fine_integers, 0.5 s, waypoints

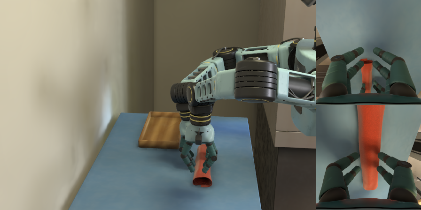R 411 -54 51, -25 -1 -97, -97 1 25, 40, tips 19 -28 131, 19 28 131, -19 28 131, -19 -28 131. L 405 153 105, 0 0 -100, 100 -1 0, 20, tips 18 18 131, 19 -18 131, -19 -18 131, -19 18 131. Base. Camera 363 1564 754, 11 -94 -31, -99 -12 0
41148,-5384,5080,20715,-20902,-2572,4039,1871,-2814,13077,1857,2845,13092,-1857,2848,13065,-1857,-2797,13095,40527,15261,10515,-22340,-22071,52,1968,1843,1802,13097,1857,-1786,13091,-1857,-1834,13107,-1857,1807,13112,0,0,0

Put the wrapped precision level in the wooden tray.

39944,-5280,5913,22093,-22295,-16,3877,1872,-2774,13127,1857,2723,13087,-1857,2698,13095,-1857,-2779,13090,40509,15240,10537,-22341,-22074,27,1957,1842,1796,13100,1857,-1775,13096,-1857,-1858,13116,-1857,1817,13108,-23,-8,-1
